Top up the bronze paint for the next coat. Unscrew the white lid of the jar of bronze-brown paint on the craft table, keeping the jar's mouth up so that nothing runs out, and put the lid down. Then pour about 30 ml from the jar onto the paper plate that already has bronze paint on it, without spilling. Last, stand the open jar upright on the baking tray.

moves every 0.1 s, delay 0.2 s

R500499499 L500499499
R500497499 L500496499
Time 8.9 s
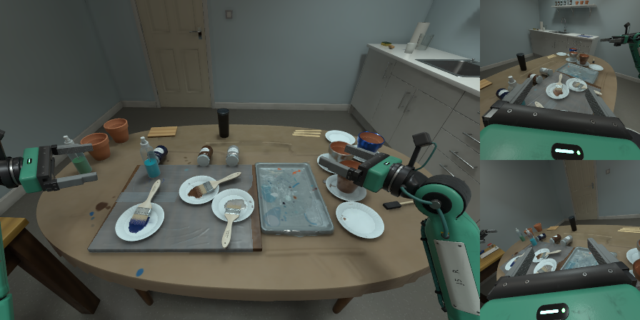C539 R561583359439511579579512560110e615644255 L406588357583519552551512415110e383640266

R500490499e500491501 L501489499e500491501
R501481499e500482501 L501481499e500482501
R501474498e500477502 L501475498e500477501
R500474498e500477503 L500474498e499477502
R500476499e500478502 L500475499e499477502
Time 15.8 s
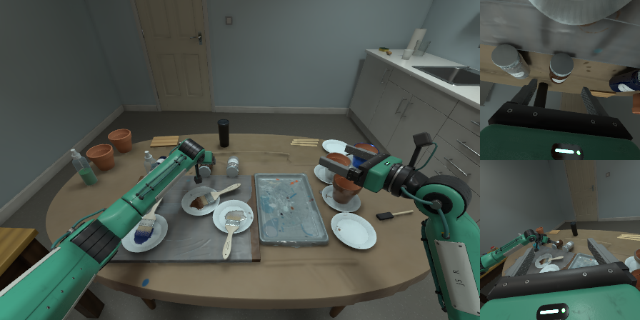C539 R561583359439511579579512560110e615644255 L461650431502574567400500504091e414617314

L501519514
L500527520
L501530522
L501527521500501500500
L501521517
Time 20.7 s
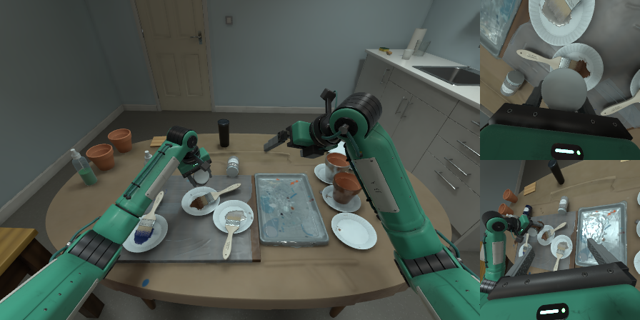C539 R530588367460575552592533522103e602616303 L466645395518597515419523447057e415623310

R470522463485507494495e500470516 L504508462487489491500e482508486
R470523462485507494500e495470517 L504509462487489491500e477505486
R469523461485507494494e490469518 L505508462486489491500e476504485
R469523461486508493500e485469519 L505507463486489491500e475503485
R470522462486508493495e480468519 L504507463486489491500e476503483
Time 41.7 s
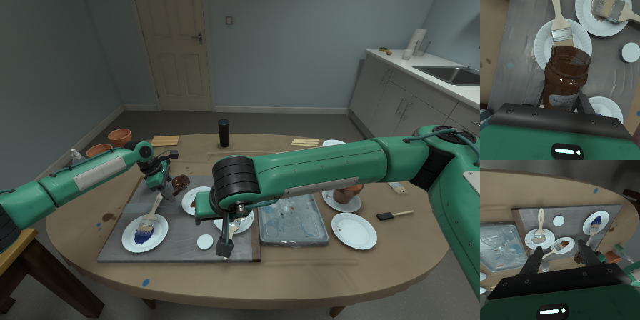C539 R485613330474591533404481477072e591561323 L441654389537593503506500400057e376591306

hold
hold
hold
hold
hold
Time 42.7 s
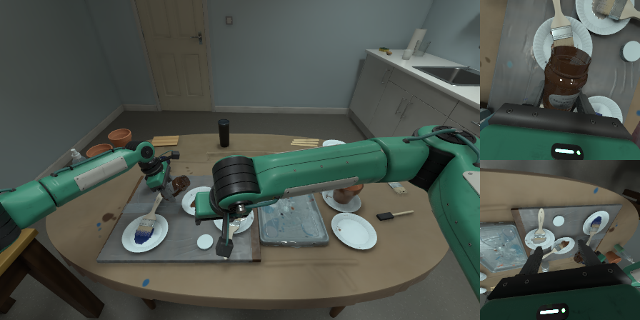C539 R485613330474591533404481477072e591561323 L440655389533594502507500400057e376590307

L498500496499500512500
L498500498499500512500
L498499499500500511500
L498499499500500508500
L499499498500500505500
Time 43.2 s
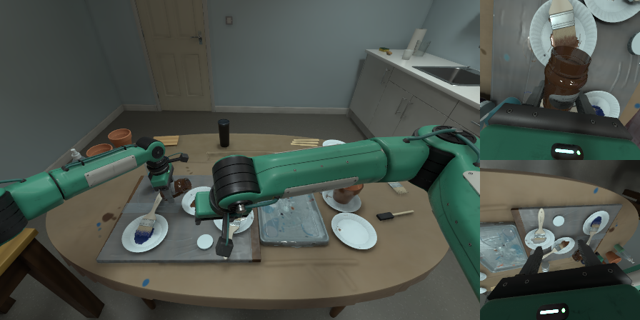C539 R485613330474591533404481477072e591561323 L439655388514599501506500400057e379586310

L499498499500500503500
L501498499
hold
hold
hold
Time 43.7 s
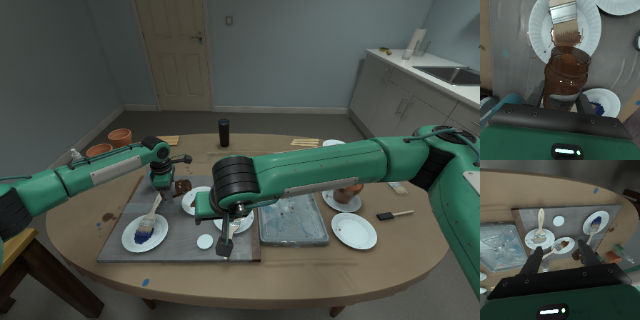C539 R484613330474591533404481477072e591561323 L438656388507600501506500400057e381585312

hold
hold
hold
hold
hold
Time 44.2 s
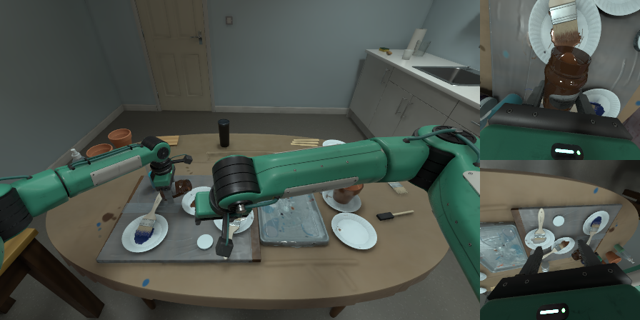C539 R484613330474591533404481477072e591561323 L439656388507600501506500400057e381585312

hold
hold
hold
hold
hold
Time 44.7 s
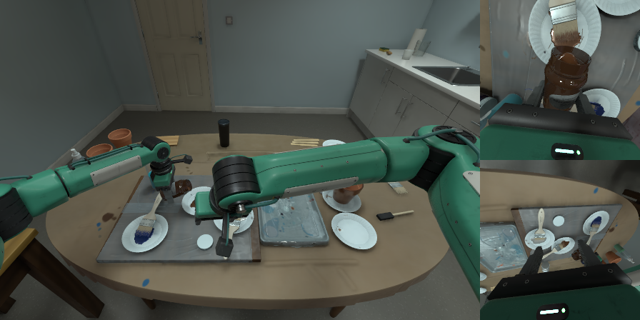C539 R485613330474591533404481477072e591561323 L439656388507600501506500400057e381585312

hold
hold
hold
hold
hold
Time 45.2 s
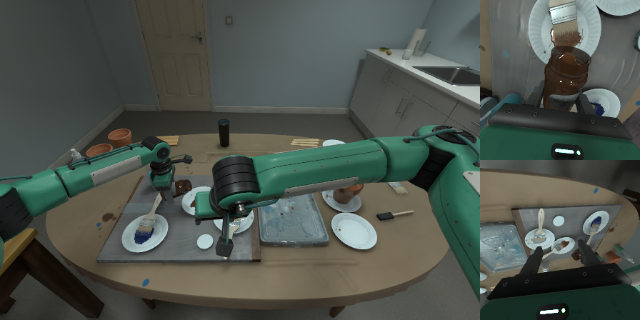C539 R485613330474591533404481477072e591561323 L439656388507600501506500400057e381585312

hold
hold
hold
hold
hold
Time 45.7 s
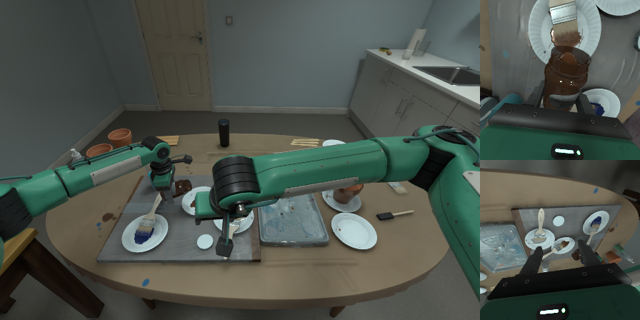C539 R485613330474591533404481477072e591561323 L439656388507600501506500400057e381585312

hold
hold
hold
hold
hold
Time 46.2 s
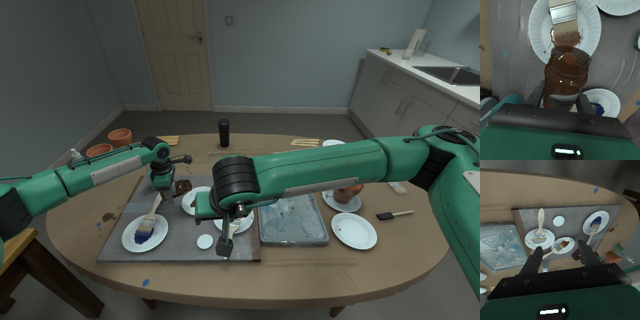C539 R485613330474591533404481477072e591561323 L439656388507600501506500400057e381585312

hold
hold
hold
hold
L500498499500500502500
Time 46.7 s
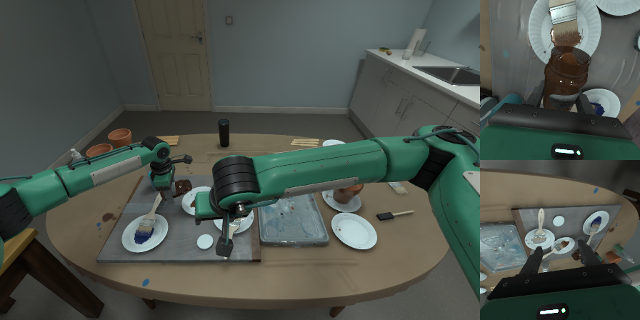C539 R485613330474591533404481477072e591561323 L439656388507600501506500400057e381585312

L500499499499500505500
L499499499499500508500
L499500498499500510500
L498500499500500511500
L499500499500500510500
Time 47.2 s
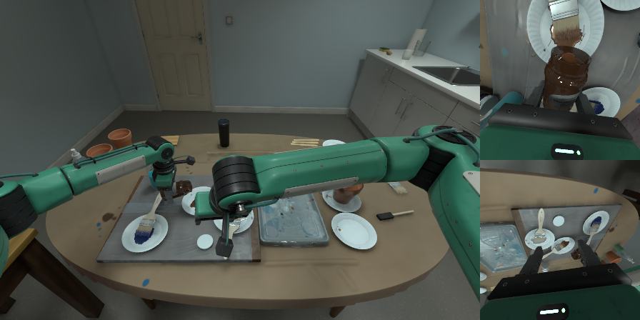C539 R485613330474591533404481477072e591561323 L438656388499600500506500400057e383585314

L500499499500500508500e512495509
L500499499500500506500
hold
L500498499500500501500
hold
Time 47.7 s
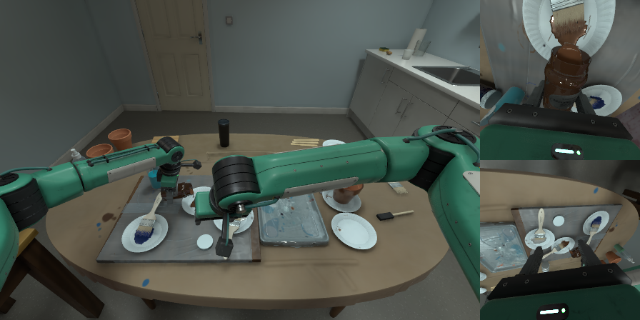C539 R484613330474591533404481477072e590561323 L437657388484599499506500400057e387583317

hold
hold
hold
hold
hold
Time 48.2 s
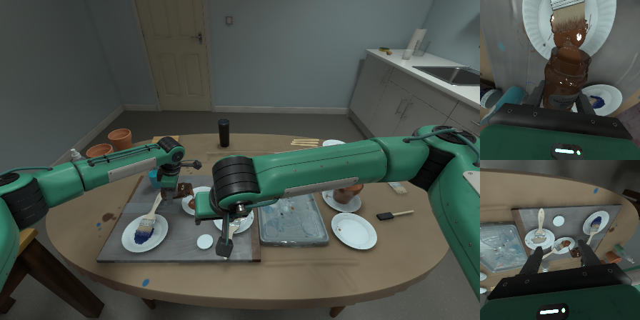C539 R484613330474591533404481477072e590561323 L437657388484599499506500400057e388582317

L501498498
hold
hold
hold
hold
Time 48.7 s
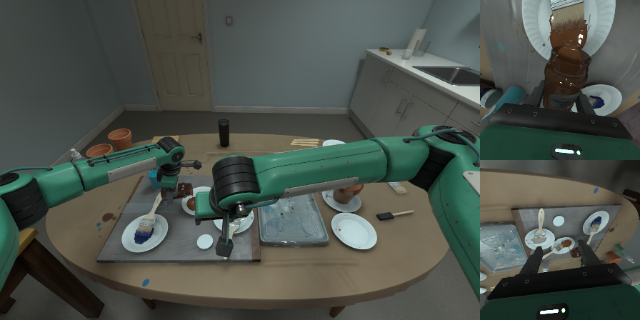C539 R484613330474591533404481477072e590561323 L437657388484599499506500400057e387582317

hold
hold
hold
hold
hold
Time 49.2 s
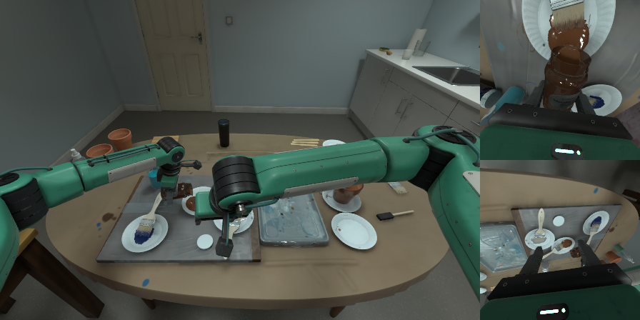C539 R484613330474591533404481477072e590561323 L437657388484599499506500400057e387582317

hold
hold
hold
hold
hold
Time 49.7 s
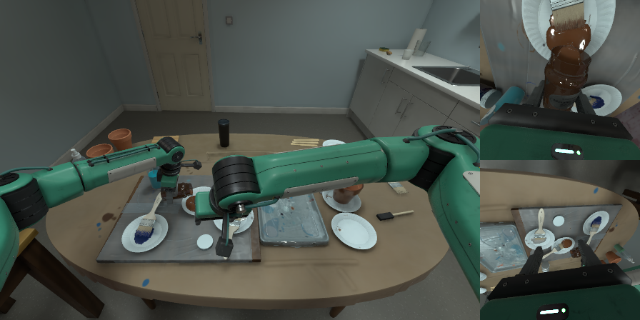C539 R484613330474591533404481477072e590561323 L437657388484599499506500400057e387582317

hold
L501498499500500497500
L502497499500500493500
L502496499501500489500
L504496499501500486500
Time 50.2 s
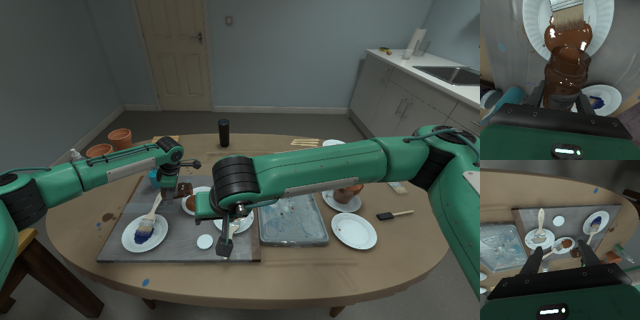C539 R484613330474591533404481477072e590561323 L437657388488599499506500400057e386583316

L504497499501500484500
L505497499501500483500
L505497499502500483500
L507496499502500483500
L508496499501500483500
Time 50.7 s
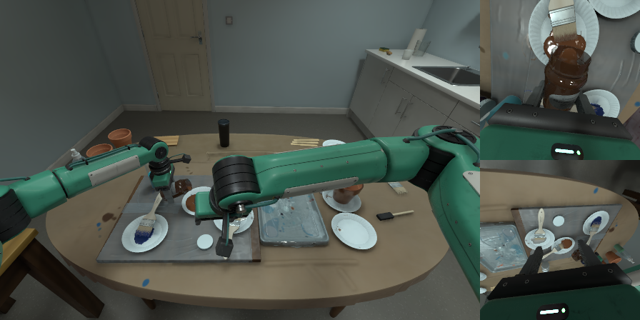C539 R485613330474591533404481477072e591561323 L439655388514599501506500400057e380586312

L508496500501500484500
L508497500502500484500
L508497499502500485500e496510493
L506497499501500487500e498507496
L505497499501500491500
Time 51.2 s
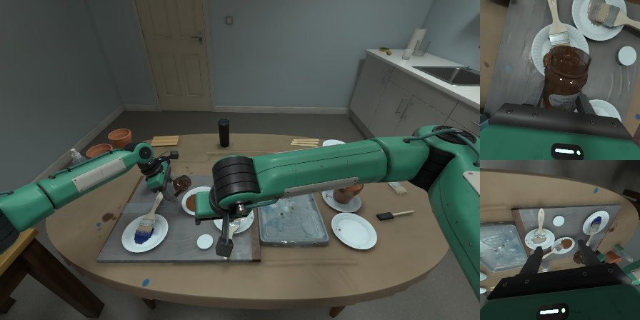C539 R485613330474591533404481477072e591561323 L443654388543590503506500400057e375591306

L503498499500500495500
hold
L501498499500500500500
hold
L501498499
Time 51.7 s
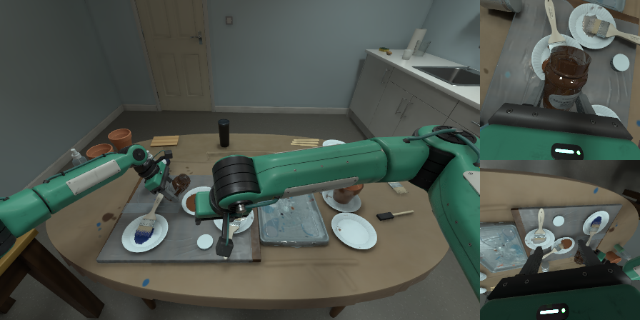C539 R485613330474591533404481477072e591561323 L444654388553585503506500400057e374594303

hold
hold
hold
hold
hold
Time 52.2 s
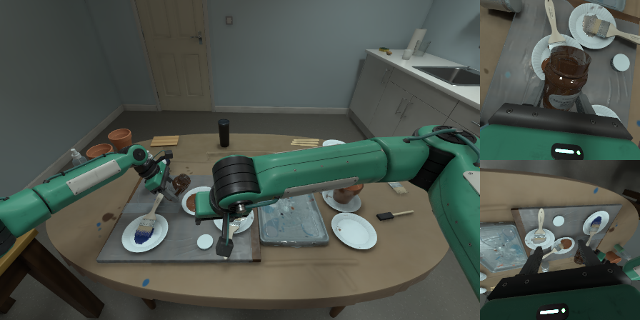C539 R485613330474591533404481477072e591561323 L444654388553585503507500400057e374593303

hold
hold
hold
hold
hold
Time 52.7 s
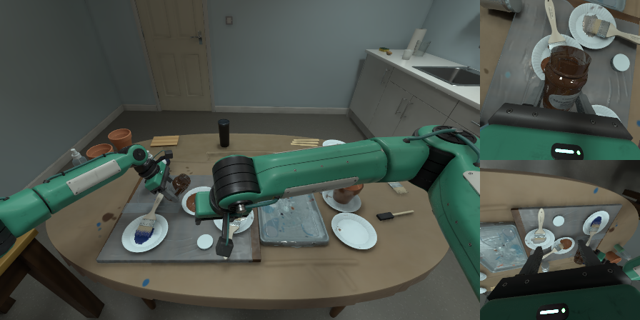C539 R485613330474591533404481477072e591561323 L444654388553585503507500400057e374593303

hold
hold
hold
hold
L507498499500500499500
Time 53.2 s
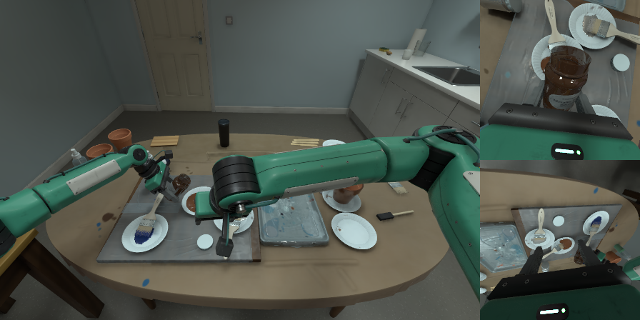C539 R485613330474591533404481477072e591561323 L444654388553585503507500400057e374593304

L514497499500500498500
L526496499501500496500
L535494499501500494500
L544494499501500493500
L550493499501500492500
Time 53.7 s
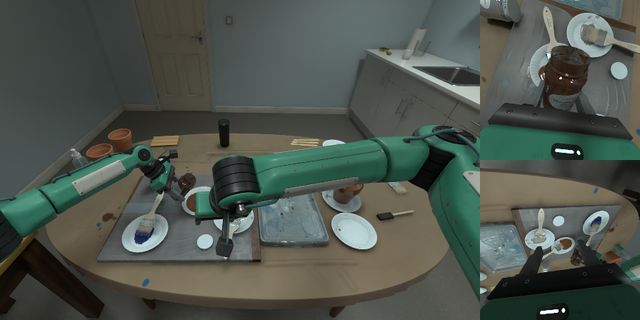C539 R485613330474591533404481477072e591561323 L452653388556583504507500400057e375595305

L553493500501499491500e521509512
L554492500501499490500
L555492500502500490500
L555492499502500490500
L554492499501499491500
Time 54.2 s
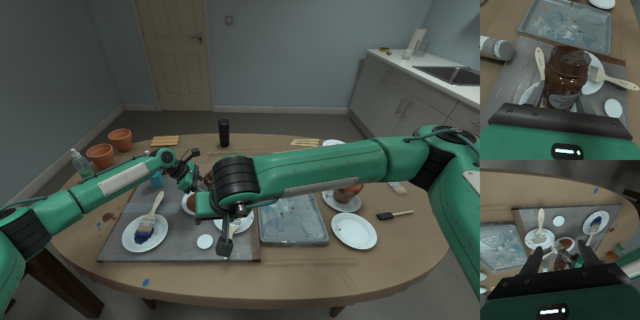C539 R484613330474591533404481477072e590561323 L478650388569572505507500400057e385600310

L554493499501499491500e530511511
L554493499501500490500e531511510
L554495499502500490500
L552500499502499491500
L551503499501499491500
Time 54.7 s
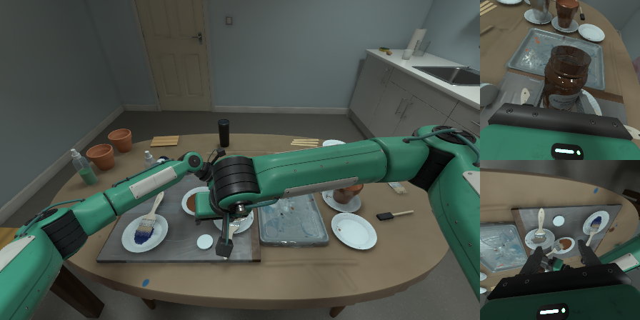C539 R484613330474591533404481477072e590561323 L509646388581558507508500400057e402608315

L551507499501499491500
L552509499501500491500
L551511499501500491500e547516500
L551511499502499491500e548514498
L548512499502499492500
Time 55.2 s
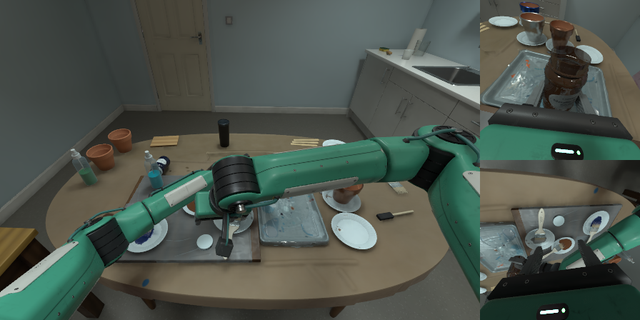C539 R484613330474591533404481477072e590561323 L534650388589545508509500400057e419616316

L543514498501499493500
L533518498501500494500
L523520499501500496500
L511520499
L503518499
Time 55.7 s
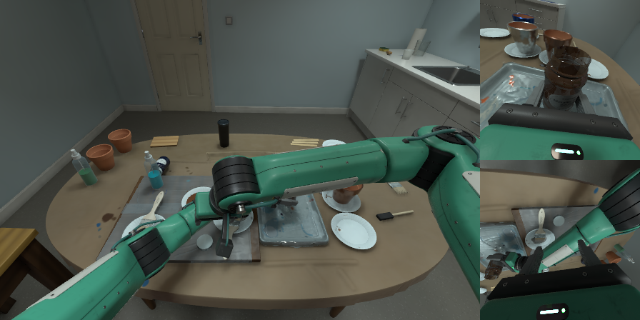C539 R484613330474591533404481477072e590561323 L556660388594532509509500400057e447624312

L499515499
L499510499
L500504498
L499502498
L499502499500500500500
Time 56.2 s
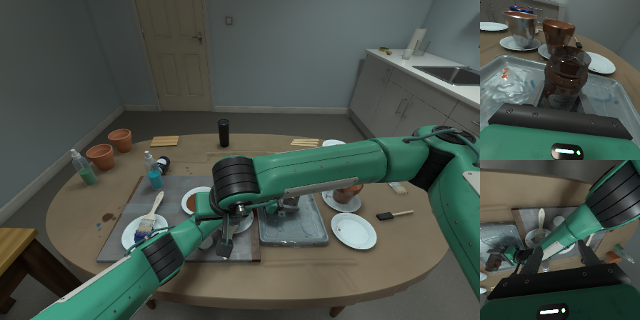C539 R484613330474591533404481477072e590561323 L558667388595531509510500400057e452625311

hold
hold
hold
hold
hold
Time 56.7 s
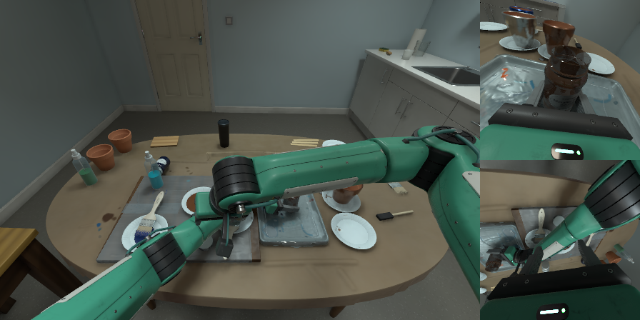C539 R484613330474591533404481477072e590561324 L558667388595531509510499400057e453624311

L499502499501500501533
hold
hold
hold
hold
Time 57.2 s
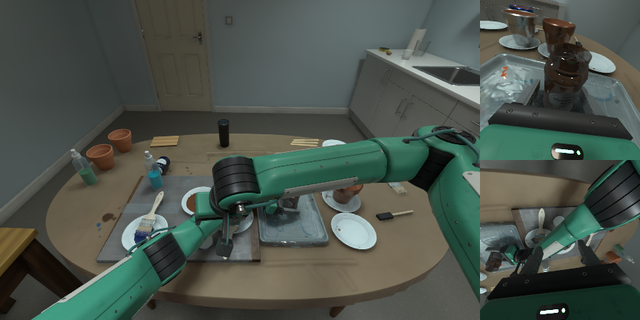C539 R484614330474591533404481477072e590561323 L558668388595531509510500400089e453624311

L497496498
L494493498
L489486498
L485479497
L481473497500500502500e466495507
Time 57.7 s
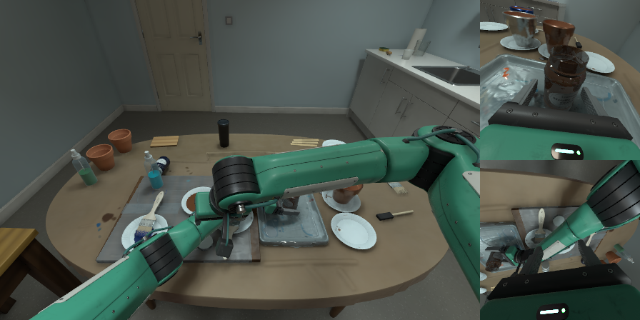C539 R484613330474591533404481477072e590561323 L555665388594532509510500400090e448625311

L479469496499500504500e463488511
L480467497499500508500
L482467497499500512500
L484466498499500515500
L484465498498500517500
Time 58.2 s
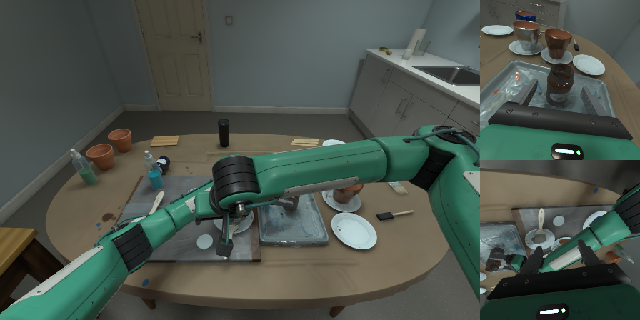C539 R484613330474591533404481477072e590561323 L546650387590542509510500400090e430617317

L486468498498500516500
L488472498498500514500
L491479498499500510500e497470511
L493485499499499507500e498479507
L496493499
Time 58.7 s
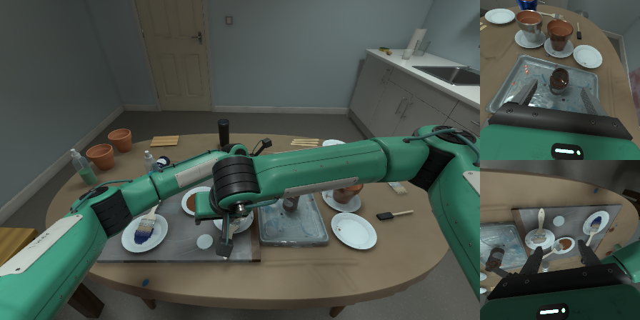C539 R484613330474591533404481477072e590561323 L540635386577563508510500400090e423600325

hold
hold
hold
hold
hold
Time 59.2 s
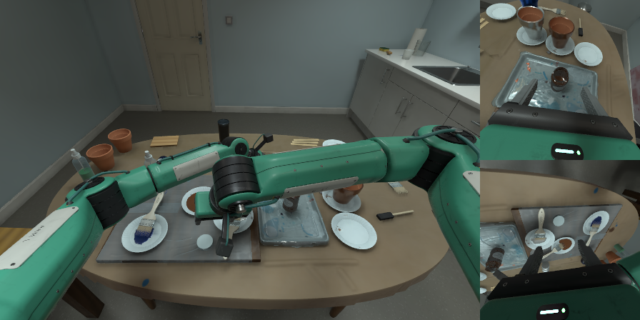C539 R484613330474591533404481477072e590561323 L538633386574567508510500401090e422594327

hold
hold
hold
hold
hold
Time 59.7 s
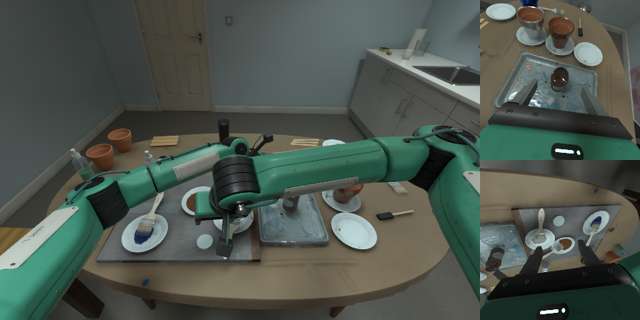C539 R484613330474591533404481477072e590561323 L538633386574567508510500401090e422594327

hold
hold
hold
hold
hold
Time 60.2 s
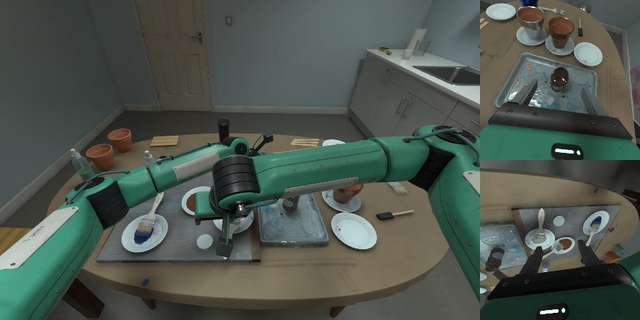C539 R484613330474591533404481477072e590561323 L538633386574567508510500401090e422594327

hold
hold
hold
hold
hold
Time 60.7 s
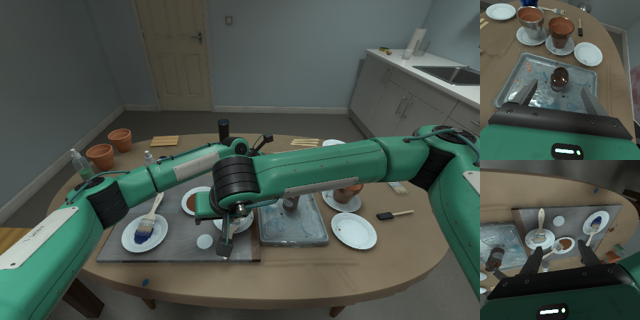C539 R484613330474591533404481477072e590561323 L538633386574567508510500401090e422594327

done
